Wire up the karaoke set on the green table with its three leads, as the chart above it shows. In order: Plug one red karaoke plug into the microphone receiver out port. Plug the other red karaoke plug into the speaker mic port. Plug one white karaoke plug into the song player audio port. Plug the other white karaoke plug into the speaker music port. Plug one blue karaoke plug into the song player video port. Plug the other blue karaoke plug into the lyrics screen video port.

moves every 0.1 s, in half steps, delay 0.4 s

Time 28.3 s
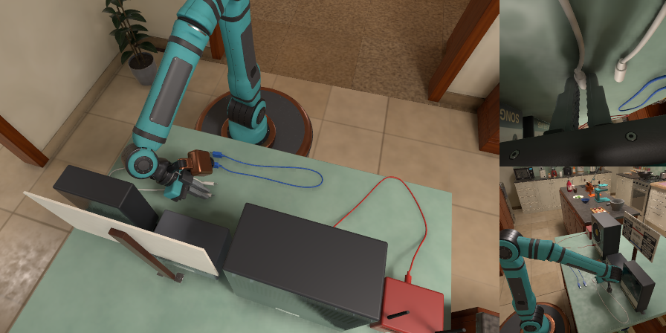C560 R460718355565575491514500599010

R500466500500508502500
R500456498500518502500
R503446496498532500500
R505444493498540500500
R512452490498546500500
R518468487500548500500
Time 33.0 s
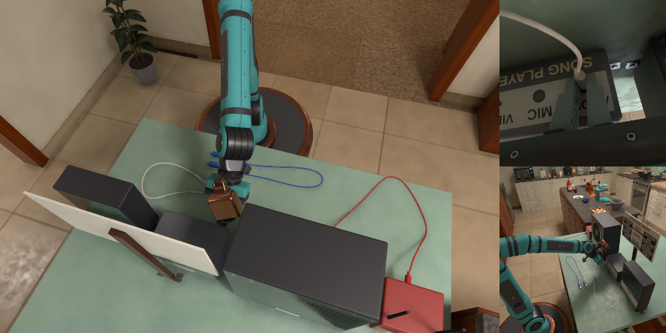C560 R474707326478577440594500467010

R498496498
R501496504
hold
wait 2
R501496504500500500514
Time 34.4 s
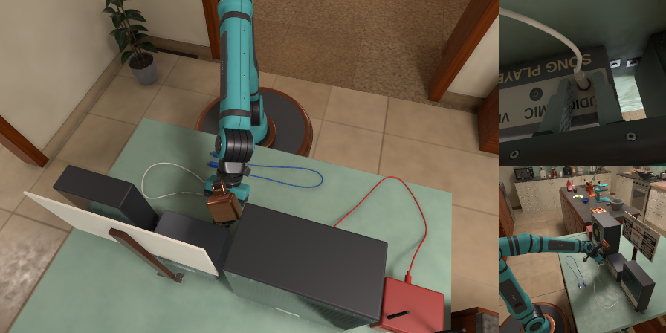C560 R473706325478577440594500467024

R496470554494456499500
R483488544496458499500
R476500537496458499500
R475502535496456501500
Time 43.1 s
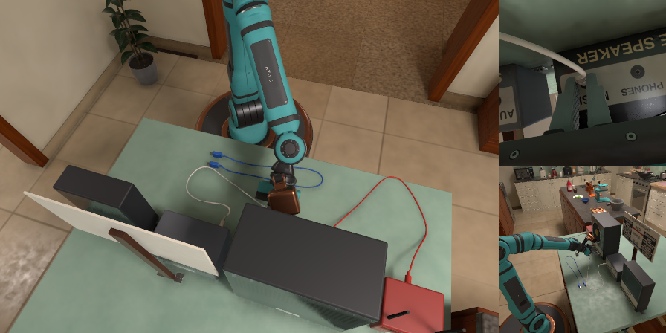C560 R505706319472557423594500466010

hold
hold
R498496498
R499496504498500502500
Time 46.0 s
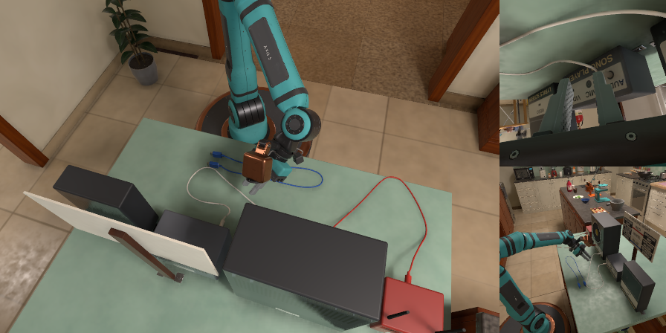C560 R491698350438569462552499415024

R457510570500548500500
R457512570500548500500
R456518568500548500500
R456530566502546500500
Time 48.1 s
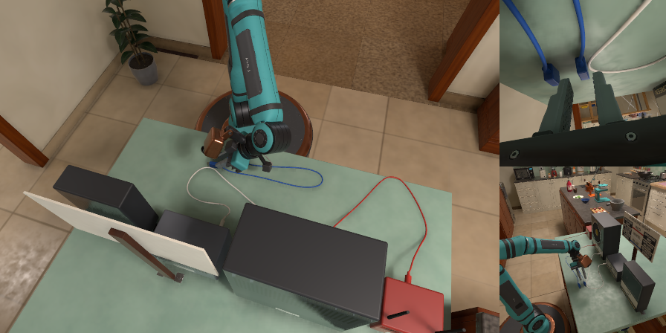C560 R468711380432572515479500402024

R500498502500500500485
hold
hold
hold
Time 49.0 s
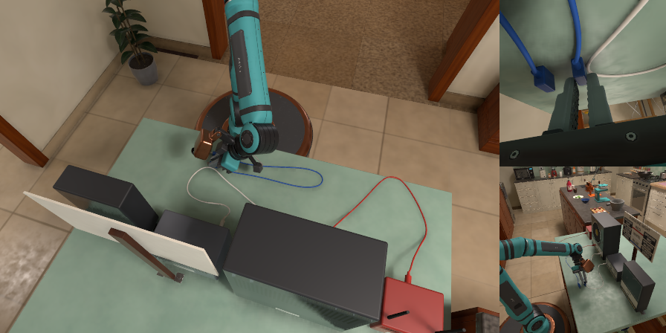C560 R463714381435574515477500403011

R497498491550500487500
R497498491550500487500
R499500494548500489500
R499500494548500489500
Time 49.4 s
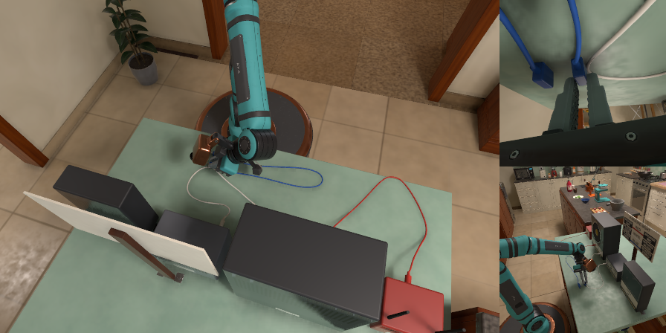C560 R463714381437573525478514404011

R497502493548500489500
R497500493546500489505
R499500496533500493500
R500498498515500496500
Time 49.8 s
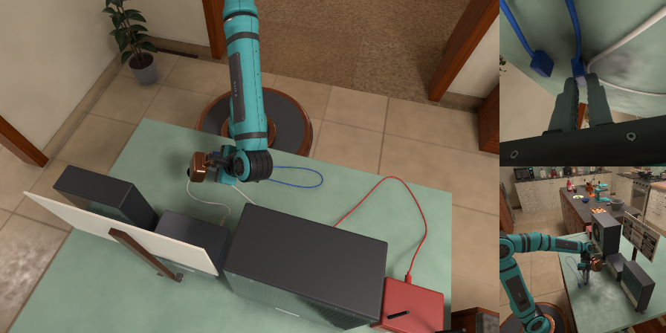C560 R463714379442567546480542412011

R498498498490500502500
R497496495469500507500
R497498493456500512500
R497498491452500511500
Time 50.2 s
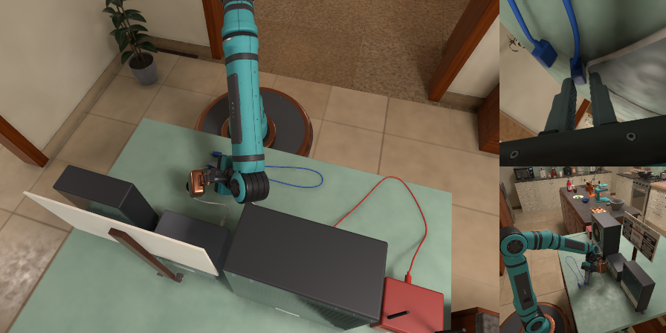C560 R462715377445556562483565426016

R497500491452500511500
R497500491450500511500
R497500493450500511500
R499500494450500511500
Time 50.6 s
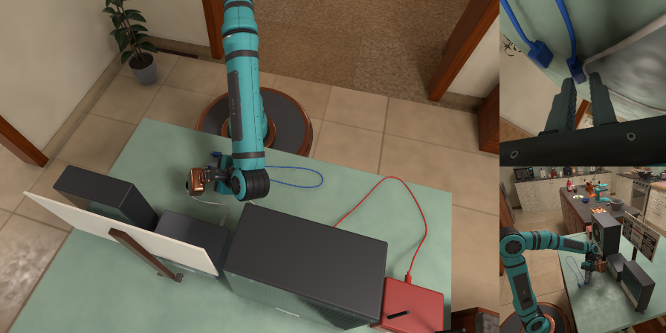C560 R462715377444561555481556419016

R498500498450500511500
R502498500454500511518
R507494505466500509500
R515492508483498508500
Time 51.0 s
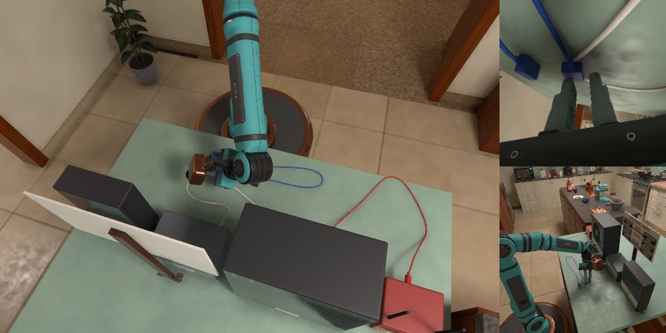C560 R462715375440571537478529407016

R519490511495500507500
R521488511
R515488508501500504500
hold
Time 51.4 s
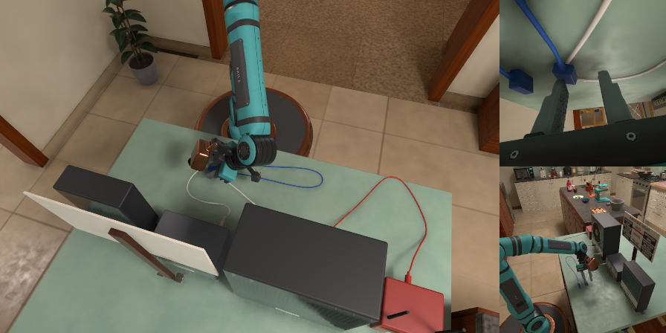C560 R462714374435574518477503403034

R504496503
hold
hold
R499498506492502501500
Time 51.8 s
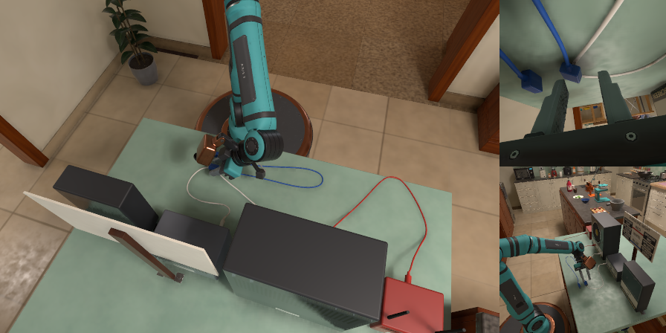C560 R465713376432572516477500403034

R501498510483504504500
R500496512475506504500
R502496514471506506497
R500494514471506506500
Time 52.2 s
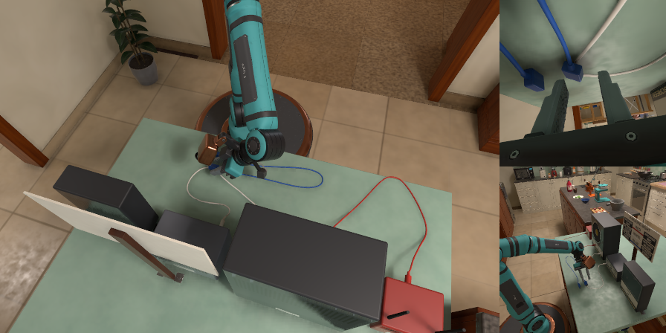C560 R465713376432572516477500403034

R502496514471506508500
R502494514471506508500
R502496512471506508500
R498498514473506508500
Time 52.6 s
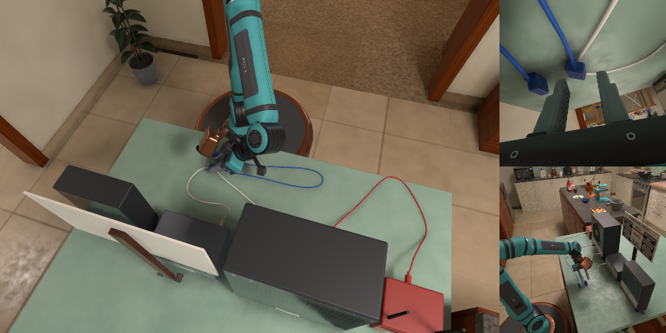C560 R465712378431571508475486404031

R496502512475506506500
R491512505481504505500
R488518500
R490516499
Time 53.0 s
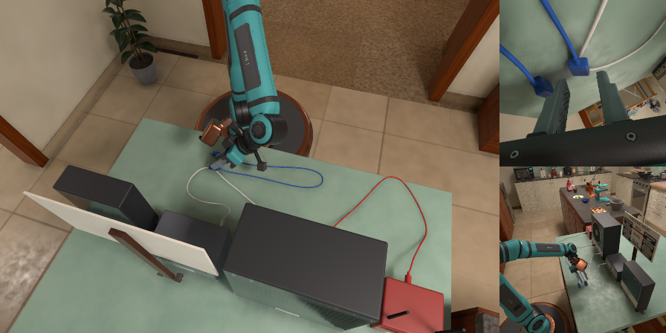C560 R466712380427569498472467410031

hold
hold
R500498502500500500493
hold
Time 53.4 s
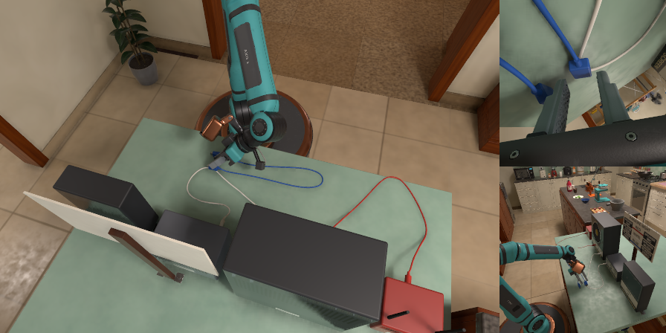C560 R464714380426567494471459413031

hold
R500502500
R500504498500500500476
hold
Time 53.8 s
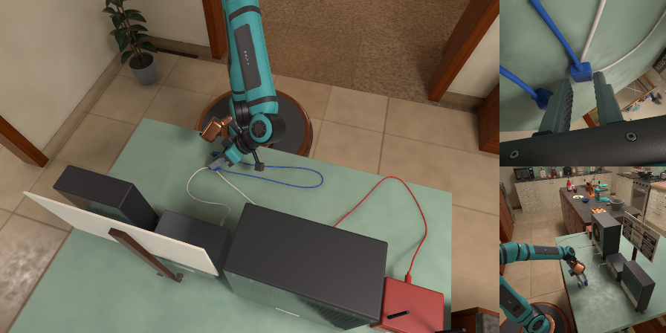C560 R464715380426567493471459413024

hold
hold
hold
hold
R500494500
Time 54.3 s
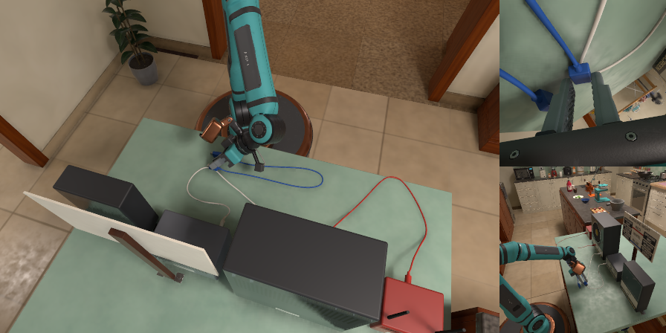C560 R464715380426566494471459413020

R500482500500498500500
R500466500502490498500
R500452500504482499500
R499444496507470497500
R496444489508462499500
R491456478510456499500
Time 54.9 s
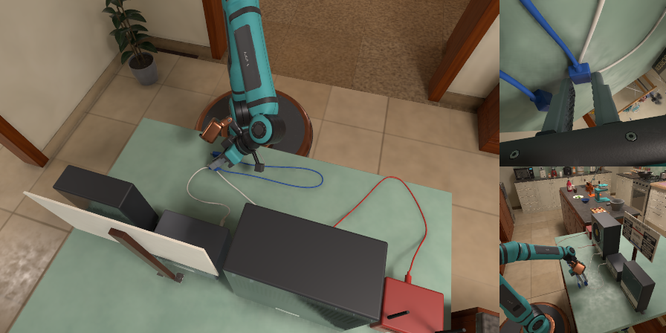C560 R464715380426567494471459413020

R488472472510454499500
R487486468512454500500
R485494465512454502500
R485496465510454501500
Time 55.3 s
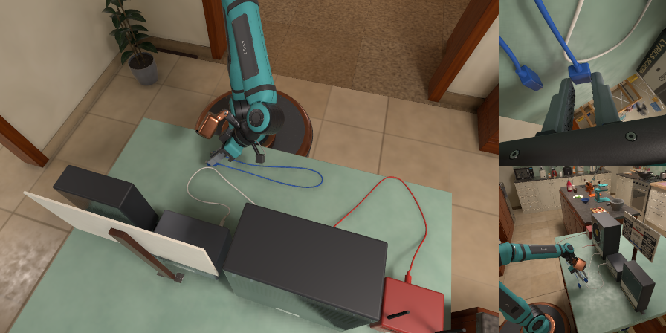C560 R463706379428568486483463409020

R483498465510454501500
R485496465510454503500
R485498465510454503500
R485498465509454505500
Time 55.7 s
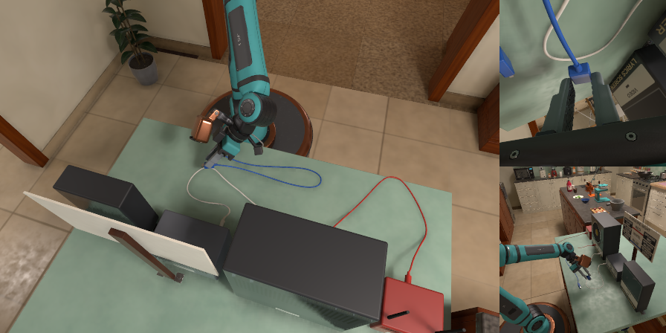C560 R461703374434570473508470405020

R485498465509454505500
R485496465509454505500
R485496465509454505500
R485498465509454507500
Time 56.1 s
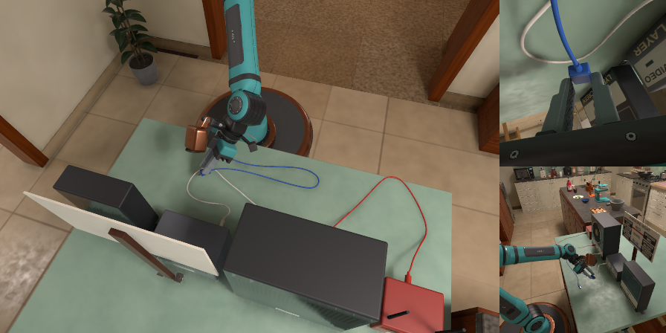C560 R459703367442571461533477409020

R487498468509454507500
R487496468509454509500
R487496468507454509500
R485496465507454509500
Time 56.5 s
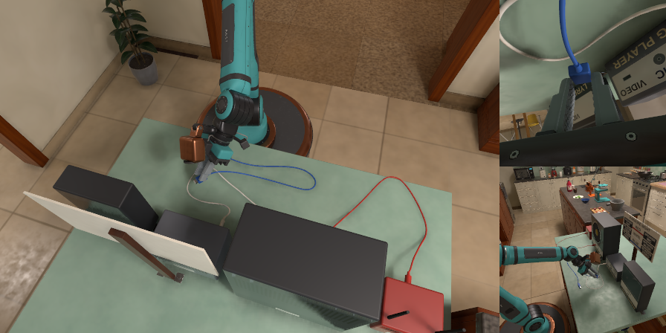C560 R456703361451572451557483420020

R484498461505454509500
R483504453504458511500
R480508446504462511500
R482512445503468509500
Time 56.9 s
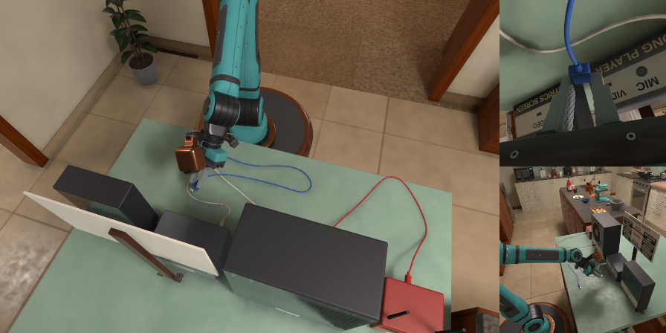C560 R454703355462573443577491437020

R483512449501476506500
R491508468499484504500
R496502485500492502500
hold
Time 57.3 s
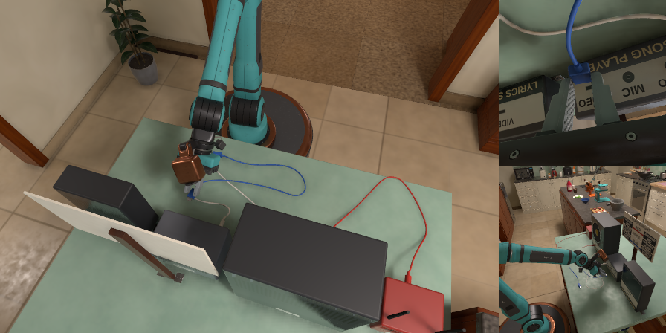C560 R451704348473573437591497458020

hold
hold
R489496492
R482494485
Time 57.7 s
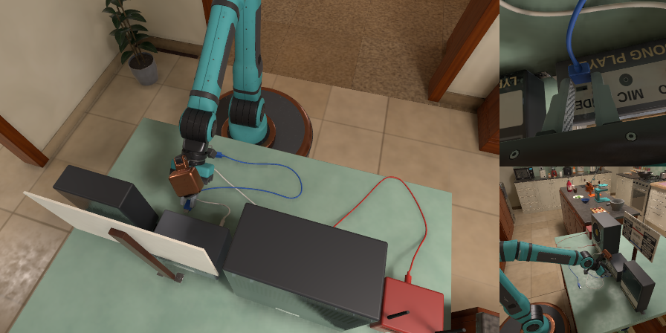C560 R449706341478573435595500468020

R479494479
R485496480
R491496480
R493498481
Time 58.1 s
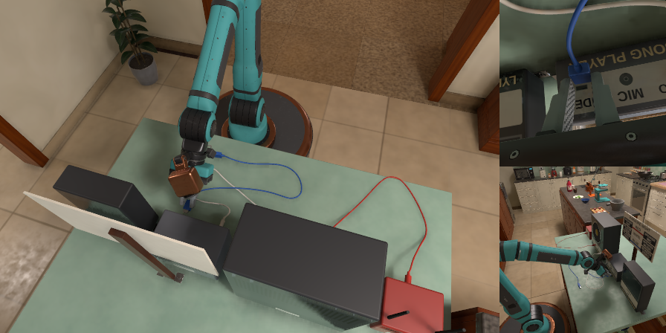C560 R448705340479573435595500469020

R493498479
R493498479
R493498481
hold
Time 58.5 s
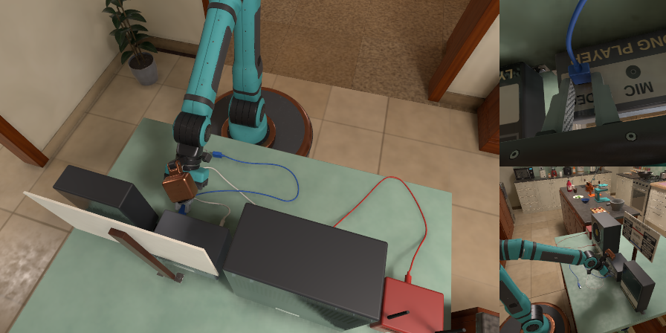C560 R445705336479573435595500469020

hold
hold
R498498498
R502498502
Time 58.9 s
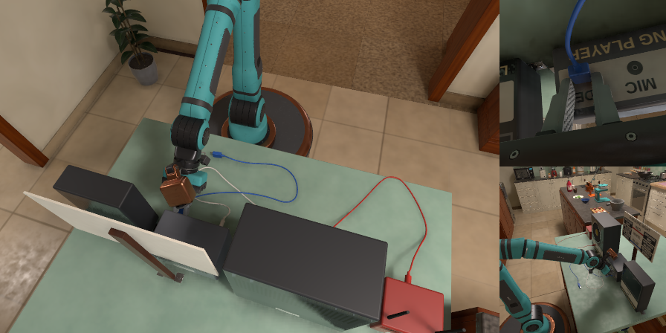C560 R445705334479574436595500469020

R501498504
hold
hold
hold
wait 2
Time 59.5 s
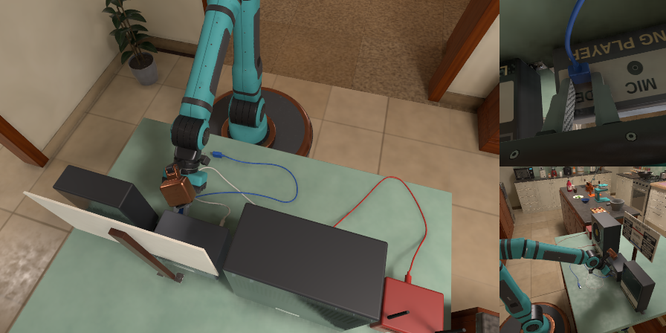C560 R445705334479573436595500469020

R501498504
hold
hold
R501498504502502500514
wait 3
R502486512500504500500
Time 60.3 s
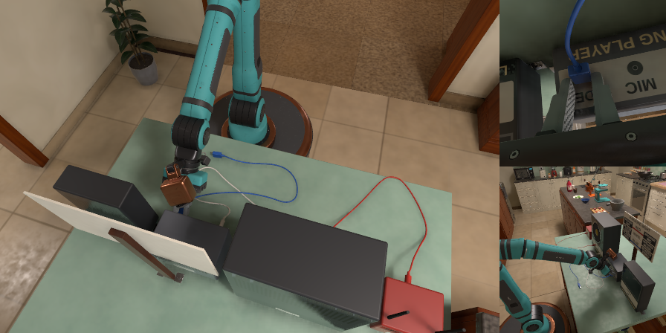C560 R445705334478573435595500469020

R509468534500512500500
R520452558498524500500
R527444577498536500500
R532456582498544500488
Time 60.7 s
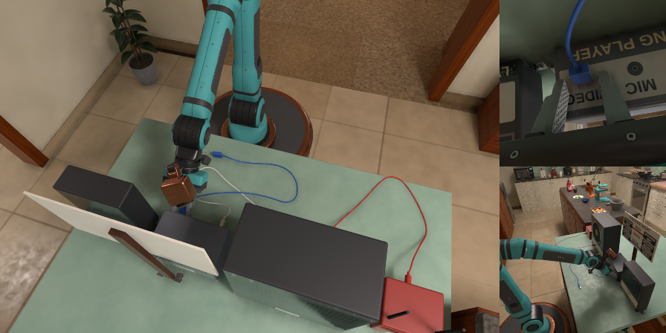C560 R445705335478573436595500468034

R533474576500548500500
R536494568500550502500
R537504562500552502500
R537506562498552502500
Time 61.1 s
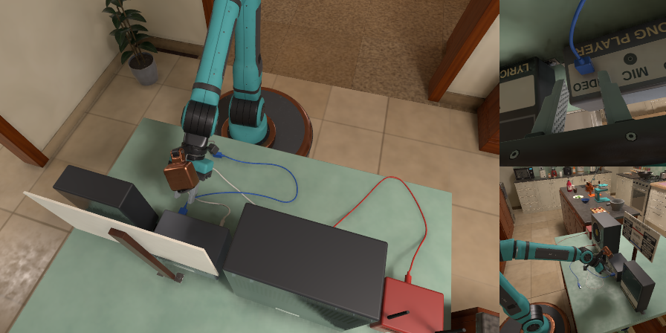C560 R448698344469573439589500455030

R537508562498552502500
R539510562500552502500
R539512562502552500500
R541512563502552500500
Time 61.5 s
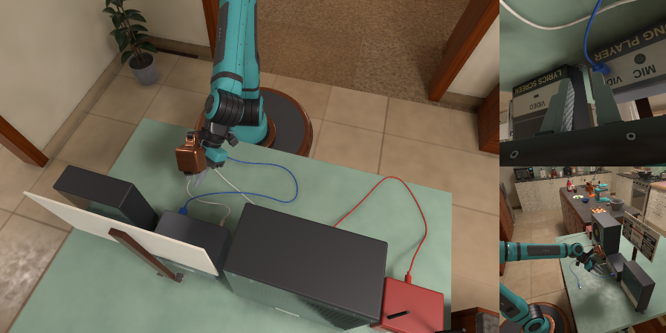C560 R454697355453572450573500431022

R541512563500552500500
R543512563500552500500
R543512563502552500500
R545514565502552500500
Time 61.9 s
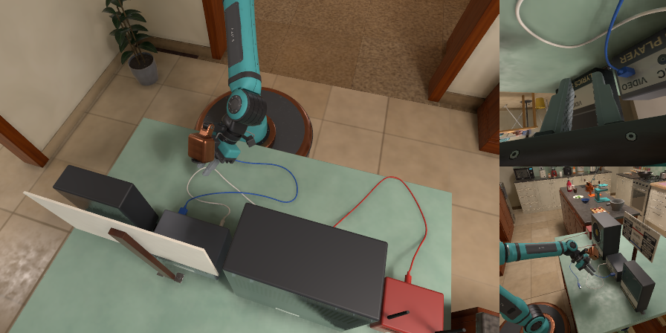C560 R460698366439571465549500413022

R545514565502552500500
R543518565502552500500
R536526560502550500500
R523538550504544499500
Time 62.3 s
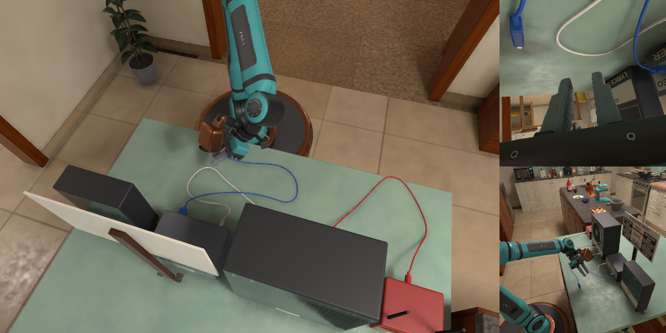C560 R467700376431571484522499402022

R507550535504534499500
R497546522502522498500
R494532511502512498500
hold
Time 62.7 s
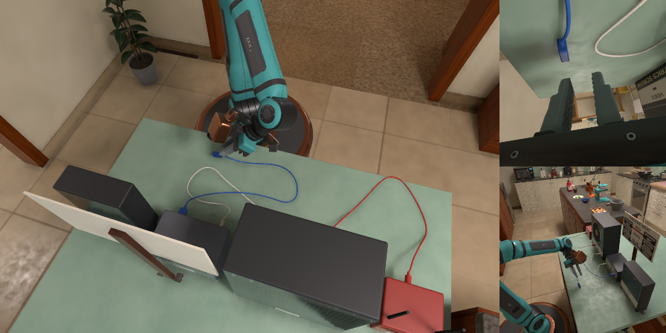C560 R473703386429570504493498400022

hold
hold
hold
hold
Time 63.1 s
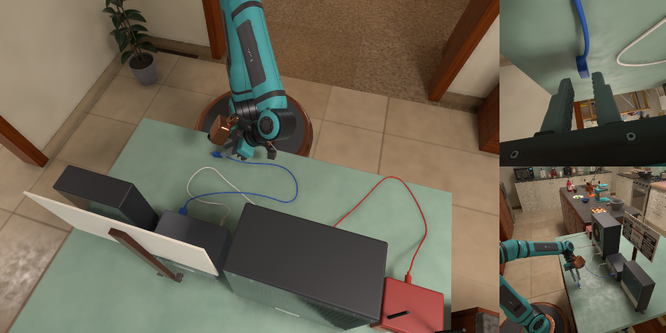C560 R473710390430570514480500402022

hold
R500498500
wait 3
R481506505499502496500
R462514509497504493500
R454520511497504491500
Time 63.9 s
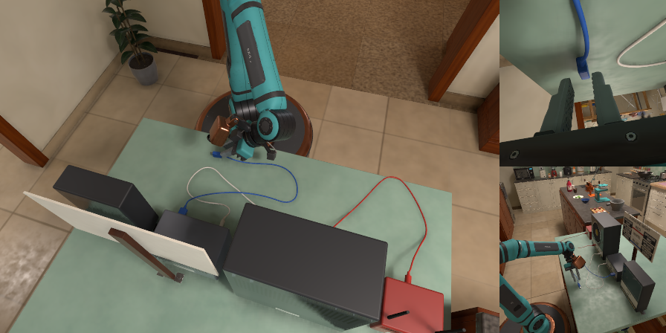C560 R473710390431571514480500402022

R460520510
R477514507499500496500
hold
hold
R500498502500500500487
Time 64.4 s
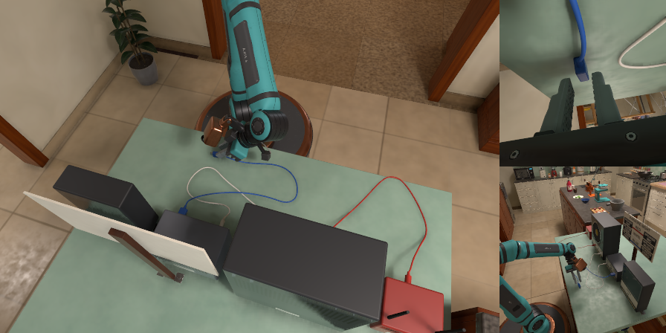C560 R467713391434573515478500402022

hold
hold
hold
R500498500502500500500
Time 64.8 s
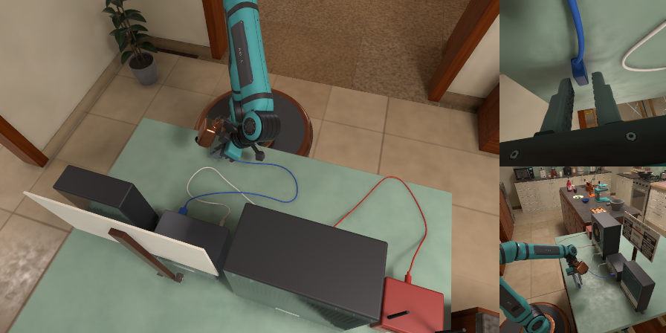C560 R465714391435574515478500402022

R500498498515500496500
R499498496531500493500
R499498492544500490500
R499498492548500489500
R499498492548500489500
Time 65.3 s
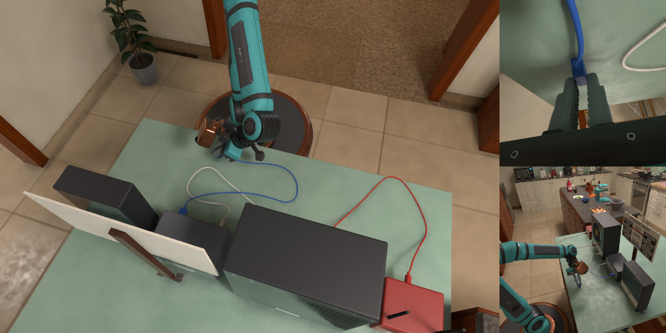C560 R465714391435574515478500402011

R497498493548502489500
R497500491548502489500
R497500491548500489500
R497500493548500489500
